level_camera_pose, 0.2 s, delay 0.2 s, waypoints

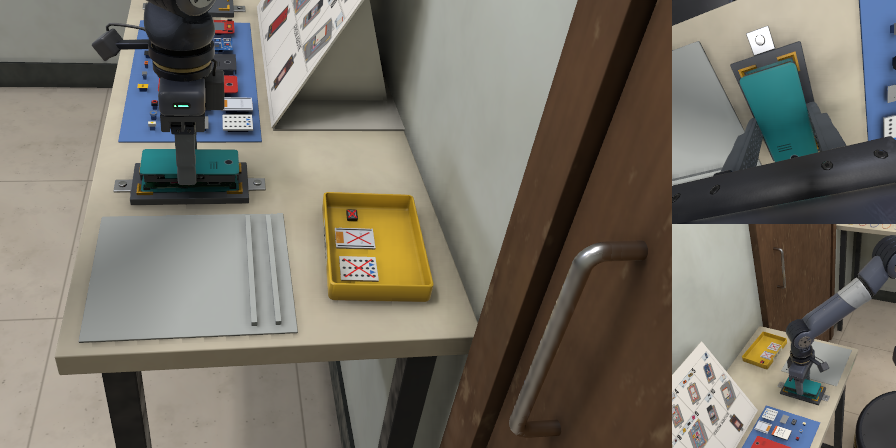R -138 495 711, 0 100 0, -13 0 99, 51. Base. Camera 531, 5 63 77, 100 -8 0
R465624428500600500487500599051 B500500500

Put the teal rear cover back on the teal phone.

R465624428500600500487500599042
